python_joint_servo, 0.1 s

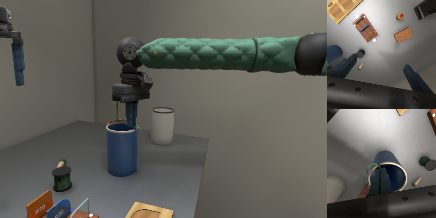R joints 88 17 -90 81 -93 88 -140, 861 73 168, 0 0 -100, -41 91 0, 1. L joints 96 63 -86 107 -85 98 -135, 739 390 313, 0 0 -100, 0 100 0, 110. Torso joints 719. Camera 273 258 357, 87 -44 -23, -44 -90 5
right.servo_j([1.532, 0.296, -1.577, 1.418, -1.618, 1.541, -2.444])
right.gripper.move(0.001)
left.servo_j([1.683, 1.095, -1.500, 1.867, -1.479, 1.715, -2.362])
left.gripper.move(0.110)
torso.move(0.719)

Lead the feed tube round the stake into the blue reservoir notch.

right.servo_j([1.529, 0.293, -1.579, 1.413, -1.620, 1.538, -2.447])
right.gripper.move(0.000)
left.servo_j([1.683, 1.096, -1.499, 1.868, -1.479, 1.715, -2.362])
